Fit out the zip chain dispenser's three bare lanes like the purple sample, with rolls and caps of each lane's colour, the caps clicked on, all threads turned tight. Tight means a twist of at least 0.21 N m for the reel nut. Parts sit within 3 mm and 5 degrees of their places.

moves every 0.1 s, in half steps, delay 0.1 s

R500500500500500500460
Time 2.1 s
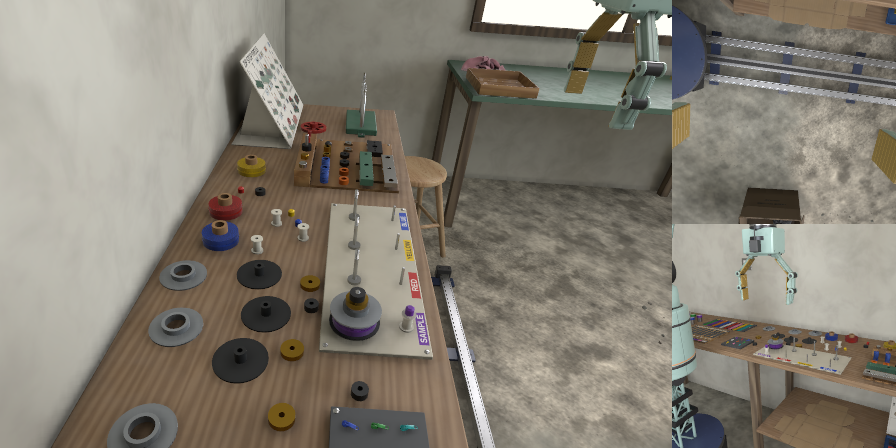C533 R619561446500600500504500600176e610395360

R487506495500500500460
R467514484500500500460
R443524472
R422530464500500500460
R409536458500500500460
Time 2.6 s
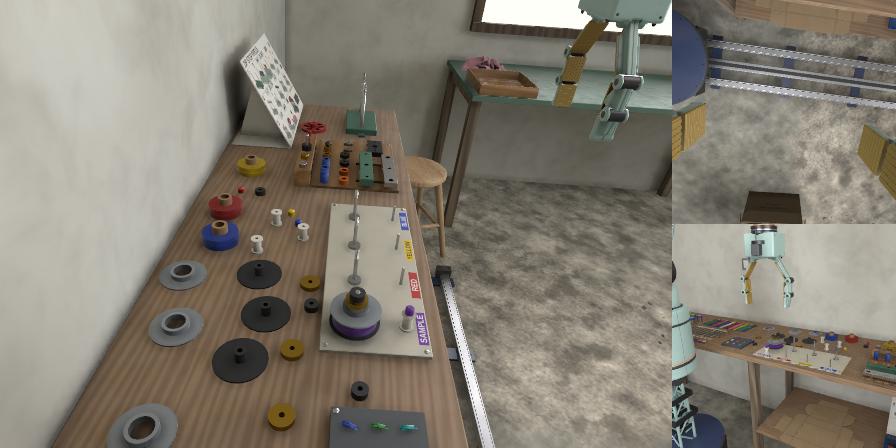C533 R608565441501600500504500600139e605395359

R405538455500500500460
R405538455499500503460
R405538455500500504460
R405540455500500504460
R407540455499500503460
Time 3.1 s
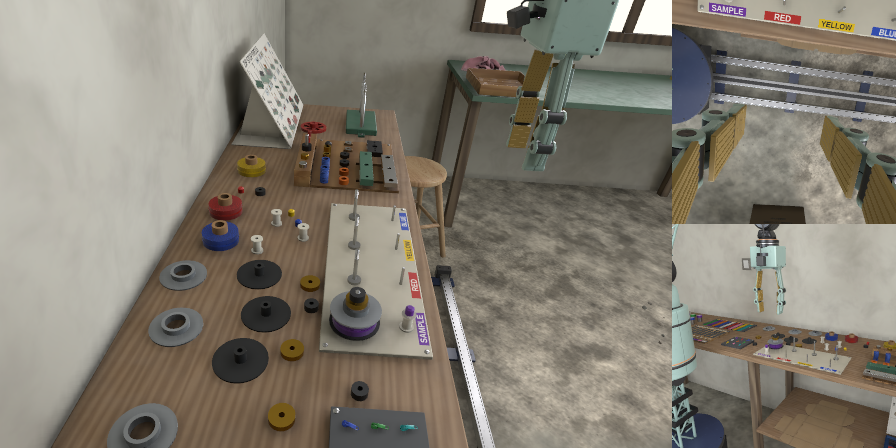C533 R582576429502600501504499600067e591395359

R407540455497500503469
R406538457
R406540457
R406540457
R407542455
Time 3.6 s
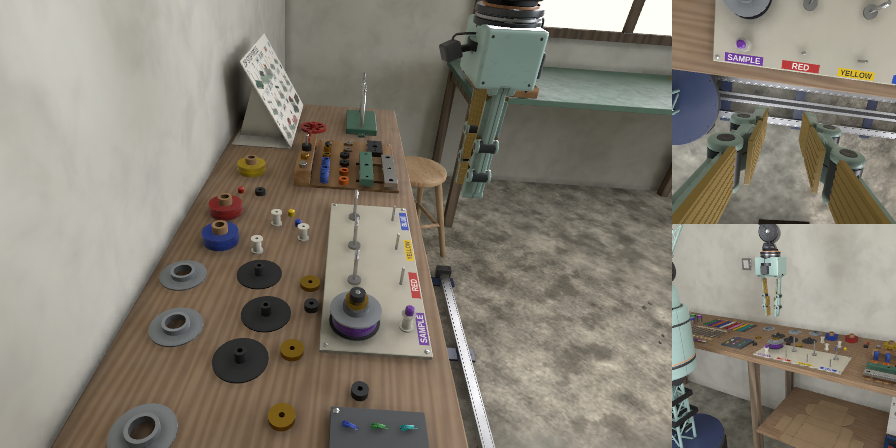C533 R558587417502600500504500600036e575399362

R408540457
R406542457
R406544457
R407542455
R408542457
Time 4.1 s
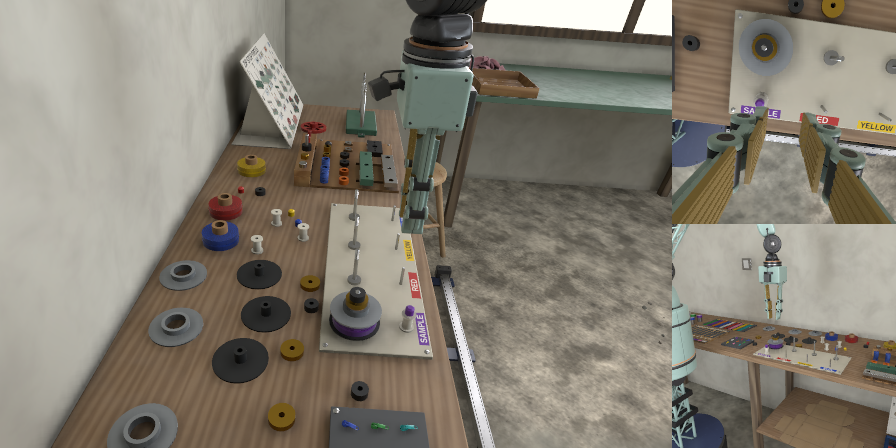C533 R533598405502600501504499600036e556405363

R406544457
R406546457
R408546457
R409546458
R407548459
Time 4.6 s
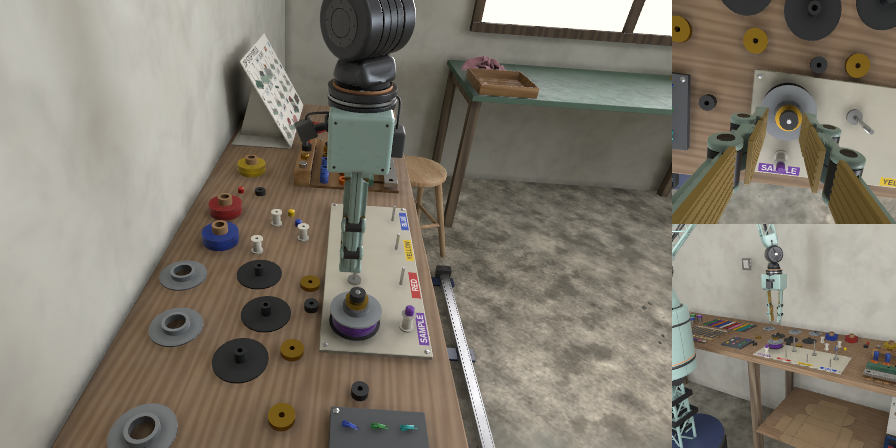C533 R509610394502600500504499600036e534415362

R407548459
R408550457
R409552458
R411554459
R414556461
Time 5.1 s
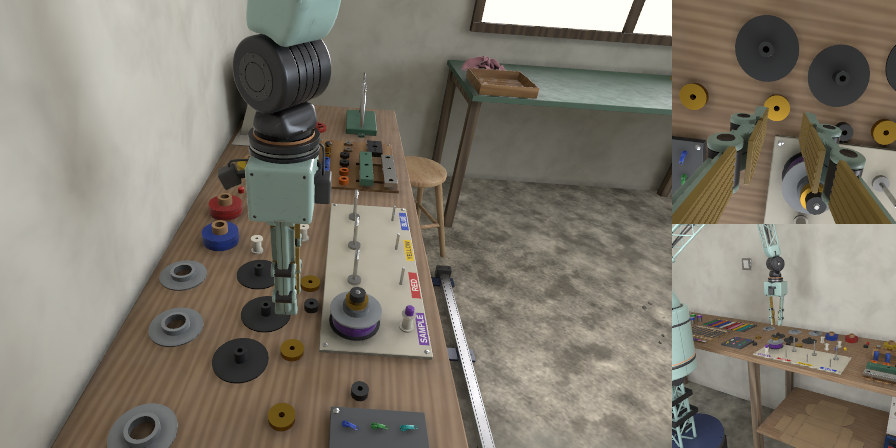C533 R485623383502600500504500600036e512427358

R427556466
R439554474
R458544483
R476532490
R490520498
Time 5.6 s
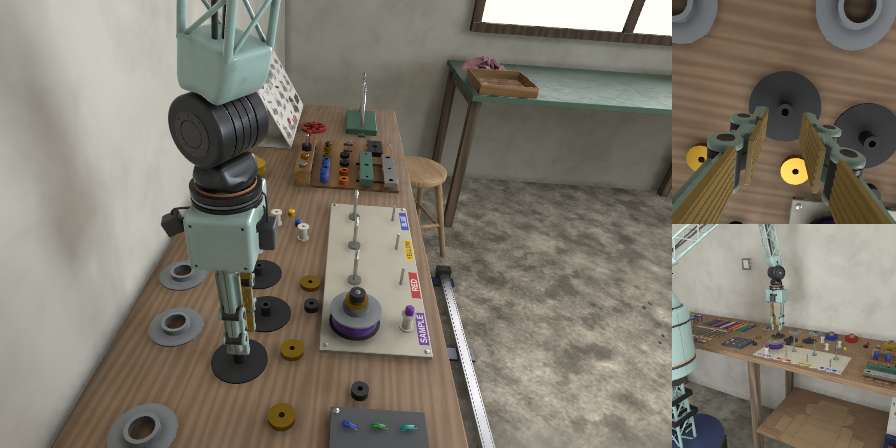C533 R471636376502600500504500600036e498438356

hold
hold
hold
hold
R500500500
